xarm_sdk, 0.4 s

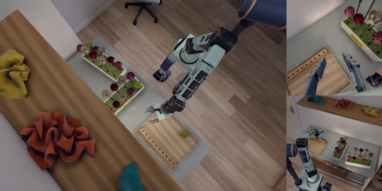R 579 79 230, 42 -21 -88, -45 -89 0, 61. Base. Camera 647 80 1260, -13 -12 -98, -66 75 0
arm.set_servo_cartesian([578.8, 79.3, 229.9, 179.8, -28.2, -26.5])
arm.set_gripper_position(378)
base.move(0.0, 0.0, 0.0)

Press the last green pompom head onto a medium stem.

arm.set_servo_cartesian([554.7, 168.5, 186.3, 180.2, -27.1, -16.9])
